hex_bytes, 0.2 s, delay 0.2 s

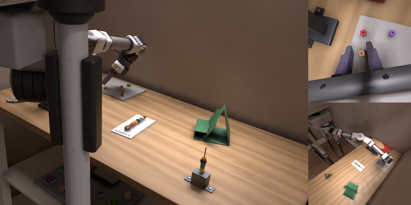R -173 522 1364, -60 80 8, 12 -1 99, 27. Base. Camera 572, 4 41 91, 100 -9 0

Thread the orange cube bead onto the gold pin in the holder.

79C7F4866800800800C21800800800
